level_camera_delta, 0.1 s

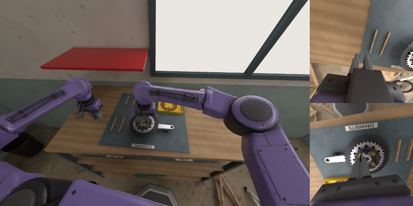R -48 477 328, -1 100 0, -100 -1 2, 4. L -320 473 347, 0 100 0, 100 0 -9, 16. Base. Head 13 46. Camera 596, 0 72 70, 100 0 0

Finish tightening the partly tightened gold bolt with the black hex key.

R496501500501441499496 L500500500 B500500500 E500500
